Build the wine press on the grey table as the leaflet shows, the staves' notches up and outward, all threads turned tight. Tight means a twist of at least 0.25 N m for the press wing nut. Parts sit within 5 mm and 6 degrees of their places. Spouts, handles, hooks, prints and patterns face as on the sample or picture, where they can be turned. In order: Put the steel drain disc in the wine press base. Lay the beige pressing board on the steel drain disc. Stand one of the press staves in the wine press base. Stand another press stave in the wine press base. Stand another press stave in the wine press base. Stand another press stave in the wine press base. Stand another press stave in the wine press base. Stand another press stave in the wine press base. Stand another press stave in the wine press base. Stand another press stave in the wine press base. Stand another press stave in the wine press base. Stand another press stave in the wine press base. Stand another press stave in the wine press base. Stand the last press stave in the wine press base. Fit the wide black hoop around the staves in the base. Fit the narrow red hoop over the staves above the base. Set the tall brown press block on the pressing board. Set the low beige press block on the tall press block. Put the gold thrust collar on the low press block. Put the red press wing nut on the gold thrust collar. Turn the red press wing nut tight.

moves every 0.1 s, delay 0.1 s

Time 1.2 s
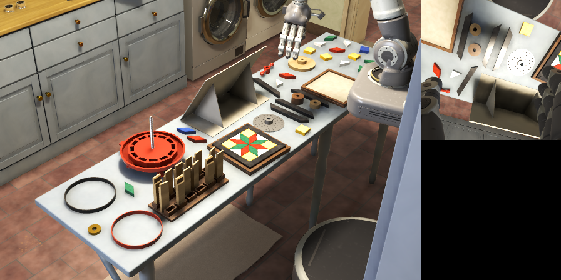C536 R586769787500600500457500410152t500408676i530590678m500590678r470590678e622639719

hold
Ri500503499r500503499
Ri500513494r500513494
Ri500520490r500520490
Ri500528482r500528482
Ri500522485r500522485
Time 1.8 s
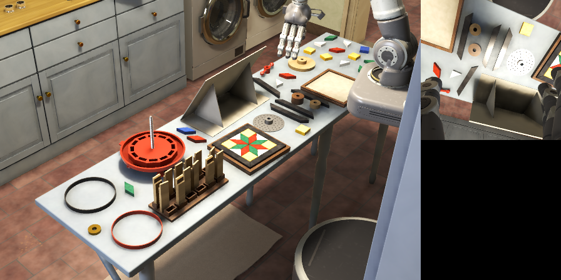C536 R586769787500600500457500410152t500408676i530605671m500590678r470605671e622639719

Ri500515489r500515489
Ri500507494r500507494
hold
Rt500501500m500499500
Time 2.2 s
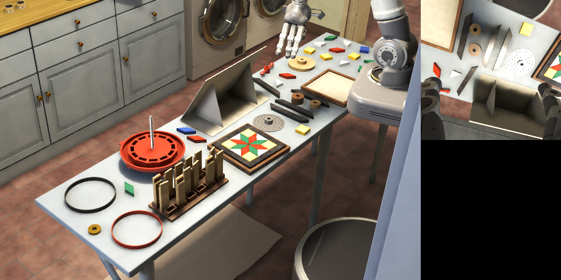C536 R586769787500600500457500410152t500407676i530623659m500590678r470623659e622639719

R497498501500505500500t500509500m500491500
R493496502500512500500t500512500m500488500
R488494503500519500500t500511500m500489500
R483492504500526500500t500509499m500490499
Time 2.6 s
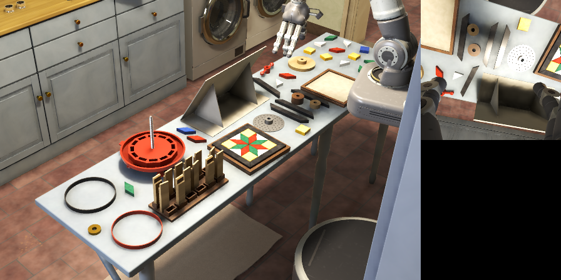C536 R584768788500600500446500416140t500417677i530620661m500580679r470620661e621639718

R480490504500531500500t500508499m500489499
R479489505500533500500t500507499m500489499
R480489505500533500500t500506500m500489500
R480490505500532500500t500507500m500494500
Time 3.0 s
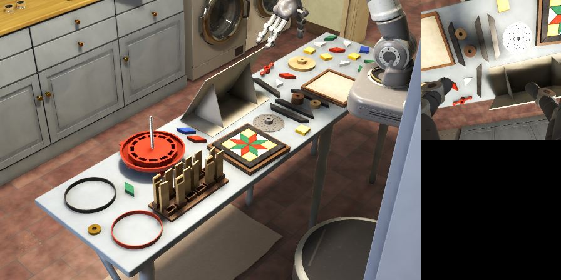C536 R575764790500600500413500451118t500426676i530620661m500567678r470620661e616641717

R480490505500532500500t500508500m500495500
R480490504500532500500t500509500
R480490504500532500500t500501501i500504496m500492501e483507495
R480490505500532500500t500510501i500501499m500478499r500501499e482508495
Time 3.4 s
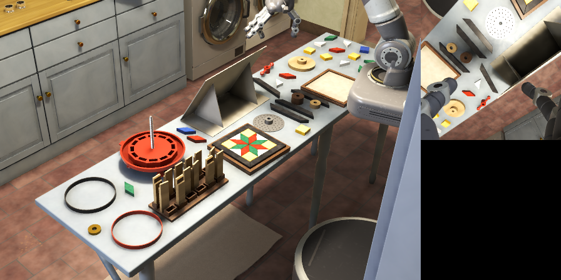C536 R566759792500600500400500498104t500434676i530620661m500561678r470620661e610643716

R479490505500532500500t500502500i500505496m500501500r500505496e483509496
R480490505500532500500m500505500e484509496
R480490505500532500500t500500499i500505496m500512500r500505496
R480490505500532500500i500504496r500504496
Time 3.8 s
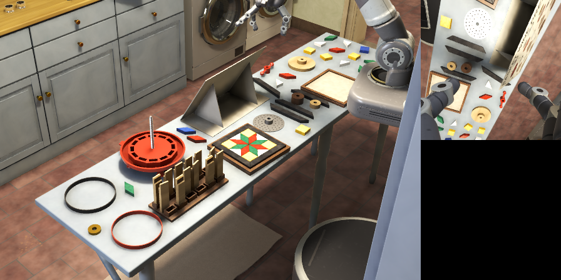C536 R557754794500600500412500547098t500436676i530622660m500557678r470622659e602647715

R480490505501532500500i500502498r500502498
R480489505501532500500
R480489504500532501500
R480490505500532501500
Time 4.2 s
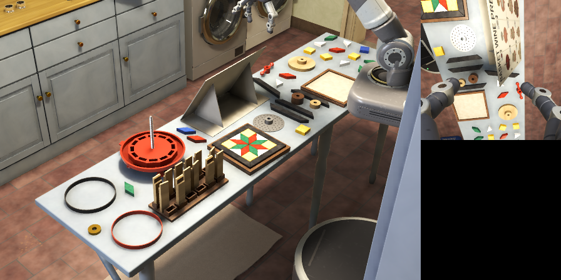C536 R548750796501600500445500584099t500437676i530624657m500560678r470625657e595652713

R480490505500532500500
R480490505500532500500e481517499
R480490505500532500500
R479490505500532500500
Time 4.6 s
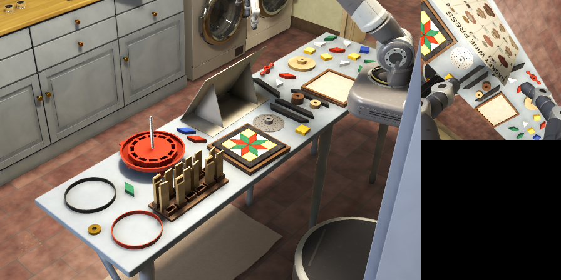C536 R539745798500600500492500600100t500437676i530624657m500560678r470625657e587659713

R480490505501532501500
R481490505501532501500
R481490504500532500500
R481491505500531500500
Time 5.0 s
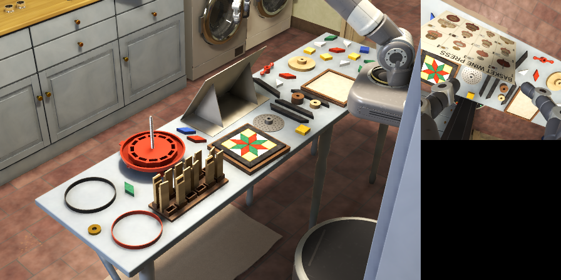C536 R530740800500600500541500591100t500437676i530624657m500560678r470625657e580666715

R483493505500526501500
R488494503500519501500
R494496502500511500500
hold
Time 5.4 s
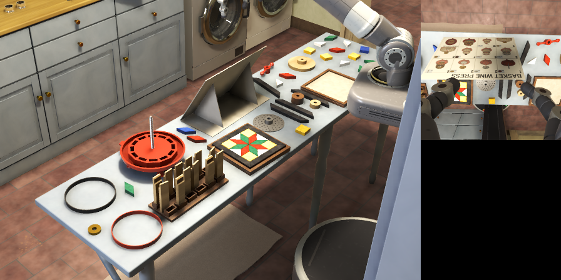C536 R524737802500600500571500571100t500437676i530624657m500560678r470625657e577673718

R500500500
hold
hold
hold
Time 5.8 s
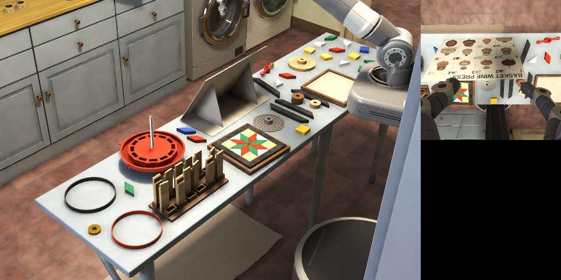C536 R523737802500600500571500570100t500437676i530624657m500560678r470625657e576674719

R506504494500504500500t500505500m500494500
R512510487500509500500t500512500m500487500e497494476
R517521479500514500500t500512500
R521533475500517500500m500488500
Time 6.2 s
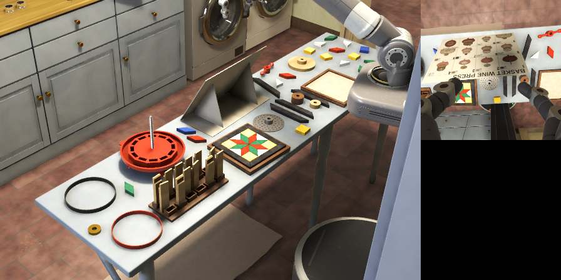C536 R527741798500600500578500563086t500444676i530624657m500552678r470625657e576672714

R523538475501518499500t500505500m500488500
R523538474501518499500t500508500m500488500
R523538473500518499500t500511500m500488500
R523539473500518499500t500512500m500495500e491512468
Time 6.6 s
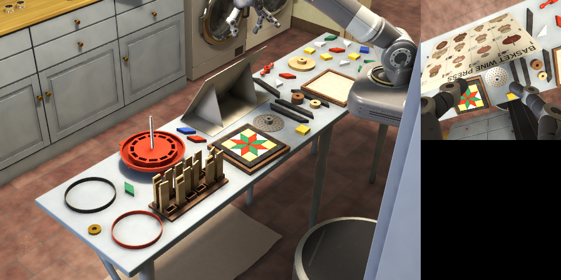C536 R537757787500600500592500539064t500452676i530624657m500539678r470625657e573671698

R523539474500518499500t500512500m500495500
R523538474500518498500t500503499m500494499r500499501
R523539475500518499500t500511497i500495504m500480495r500495504
R522541476500517499500t500502500i500500499m500498500r500500499
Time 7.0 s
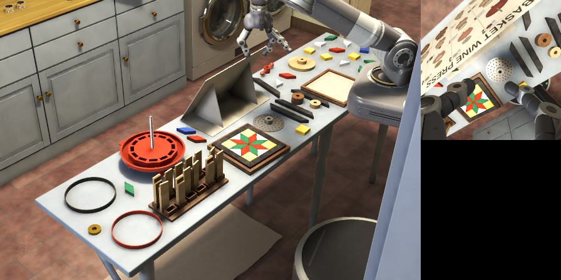C536 R547775775501600500599499512046t500462676i530624657m500531677r470624657e570676684

R520542477500515499500t500513498i500496503m500487497r500497503
R517543479500514499500t500500502i500503498m500509503r500503497
R515546482500513499500t500499501e488530486
R514548485500511499500e488533489
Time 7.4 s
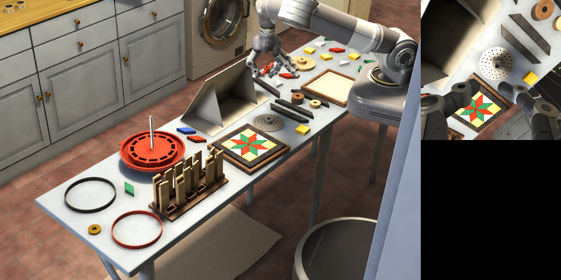C536 R556794765502600500599498488032t500469675i530624658m500524677r470623658e566686676

R512549487500509500500r500505496e490531494
R509549490500506500500r500505496e490532497
R507549493500505500500e490534500
R504547495500503500500
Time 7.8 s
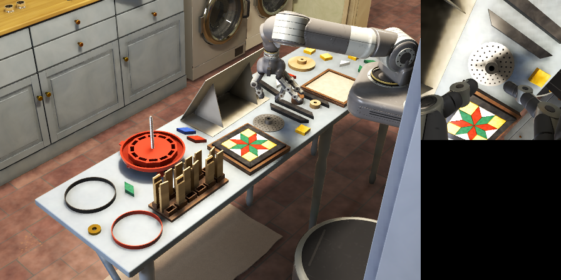C536 R560816760503600500597497476041t500467676i530625657m500531678r470623658e561700672

R502536497
R501524499500501500500
R501512500
hold
